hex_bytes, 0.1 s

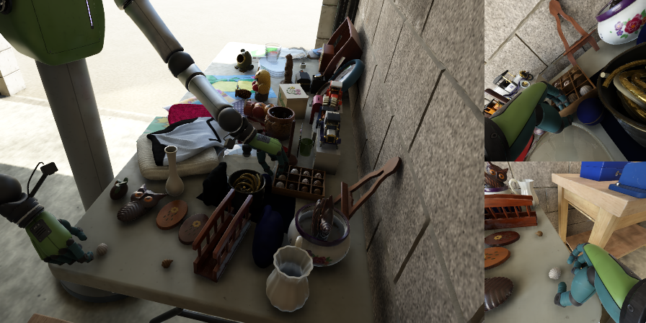R -333 644 507, 44 84 31, 57 1 -82, 27, tips 16 18 107, 16 76 108, 6 44 74, -10 40 66, -22 39 60. L 133 652 832, 28 96 -7, -93 29 22, 12, tips 15 -33 124, 24 -61 125, 6 -61 125, -10 -40 66, -21 -39 59. Camera 671, 3 59 80, 100 -4 0

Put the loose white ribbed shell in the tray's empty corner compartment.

800800800800800800B86800800800800800800800800800800800800800800800800800800800800800DBE8008008007FD80780C800800800800800800800800800
